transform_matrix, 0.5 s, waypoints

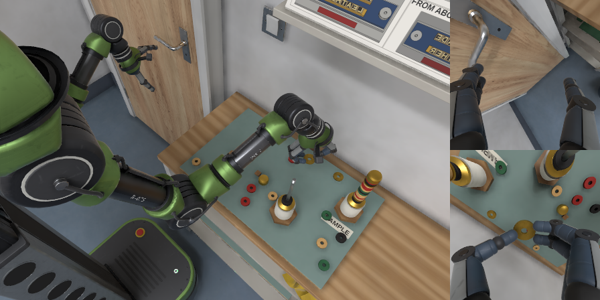R 602 -386 983, 4 -3 -100, -72 69 -6, 22, tips 0 -20 129, 12 20 131, -12 19 131. L 530 258 997, 64 10 -76, -61 -53 -59, 126, tips 0 75 145, 12 -74 147, -12 -74 147. Base. Camera 80 -552 1775, 39 39 -83, 68 -73 -2
right matrix: -0.695 -0.718 0.044 0.602 -0.719 0.694 -0.035 -0.386 -0.005 -0.056 -0.998 0.983; gripper: 0.022; thumb: 0.000 -0.020 0.129; index: 0.012 0.020 0.131; middle: -0.012 0.019 0.131
left matrix: 0.461 -0.611 0.644 0.530 -0.842 -0.530 0.099 0.258 0.281 -0.588 -0.759 0.997; gripper: 0.126; thumb: 0.000 0.075 0.145; index: 0.012 -0.074 0.147; middle: -0.012 -0.074 0.147
base: 0.000 0.000 0.000

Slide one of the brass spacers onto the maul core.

right matrix: -0.901 -0.434 0.020 0.501 -0.434 0.899 -0.049 -0.399 0.003 -0.053 -0.999 1.079; gripper: 0.007; thumb: 0.000 -0.005 0.121; index: 0.012 0.009 0.126; middle: -0.012 0.008 0.125
left matrix: 0.461 -0.611 0.644 0.530 -0.842 -0.530 0.100 0.258 0.280 -0.588 -0.759 0.997
